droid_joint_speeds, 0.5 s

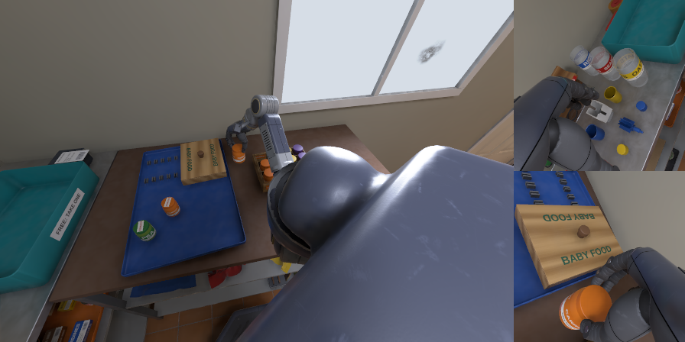R joints 63 43 -21 85 38 -93 -27, 470 -508 171, 0 1 -100, 100 -4 0, 41, tips 15 18 124, 24 74 126, 6 75 125, -10 43 56, -22 42 50. L joints 78 82 -52 112 73 -98 32, 429 355 346, 0 0 -100, -99 -15 0, 96, tips 15 12 123, 21 -106 124, 4 -106 125, -13 -107 122, -28 -104 102. Torso joints 623. Base. Head -56 47. Camera 78 -66 663, 38 -56 -73, -83 -56 0

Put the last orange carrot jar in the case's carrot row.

[0.25, 0.30, 0.15, -0.63, 0.23, -0.02, -0.69, 0.73, 0.000, 0.000, 0.000, 0.000, 0.000, 0.000, 0.000, 0.000, 0.000, 0.000, 0.000, 0.000, 0.000, 0.000, 0.000, 0.00, 0.00, 0.00, 0.00, 0.00, 0.00, 0.00, 0.00, 0.000, 0.000, 0.000, 0.000, 0.000, 0.000, 0.000, 0.000, 0.000, 0.000, 0.000, 0.000, 0.000, 0.000, 0.000, 0.000, 0.000, 0.000, 0.000, 0.00, 0.00]
